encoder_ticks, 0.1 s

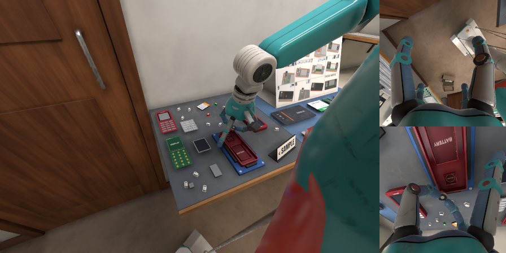R joints 21 77 -64 123 47 -66 54, 269 -403 841, 5 -10 -99, 99 11 4, 15, tips 0 -14 111, 93 0 111, 0 14 111, -92 0 112. L joints 85 54 -58 99 -81 104 -25, 452 200 1199, 0 0 -100, 0 -100 0, 126, tips 0 73 123, 73 0 123, 0 -73 123, -73 0 123. Torso joints 564. Base. Head -45 43. Camera 134 -58 1163, 52 -52 -68, -71 -71 0
2288,2925,1319,3446,2581,1302,2660,15,0,-14,111,93,0,111,0,14,111,-92,0,112,3014,2662,1388,3178,1125,3229,1759,126,0,73,123,73,0,123,0,-73,123,-73,0,123,564,0,0,2048,1537,2538

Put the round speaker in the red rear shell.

2286,2894,1308,3479,2538,1257,2717,12,0,-14,111,93,0,111,0,12,110,-91,0,113,3014,2662,1388,3179,1125,3229,1760,126,0,73,123,73,0,123,0,-73,123,-73,0,123,564,0,0,2048,1537,2538
